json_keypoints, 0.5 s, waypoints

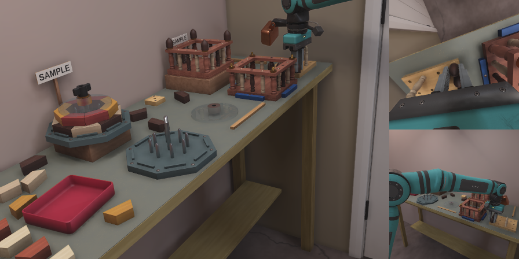R 773 -182 893, 0 0 -100, -18 98 0, 22. Camera -127 950 1324, 73 -55 -41, -63 -77 -9
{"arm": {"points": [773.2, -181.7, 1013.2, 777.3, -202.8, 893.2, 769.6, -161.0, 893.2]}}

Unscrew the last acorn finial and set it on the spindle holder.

{"arm": {"points": [773.7, -182.0, 1012.3, 779.1, -210.6, 892.2, 768.5, -152.9, 892.3]}}
